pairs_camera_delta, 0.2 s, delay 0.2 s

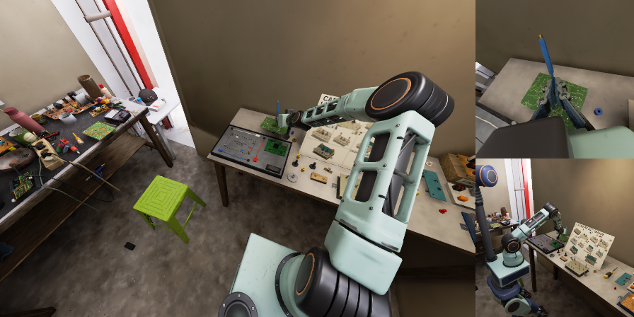R 235 -226 912, -11 -26 96, 99 -9 9, 3. Base. Camera 1463, 0 -60 -80

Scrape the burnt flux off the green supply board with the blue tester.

position x=+2 y=+11 z=-16 rotation rx=-1.0 ry=+0.0 rz=-0.1 grip=-3
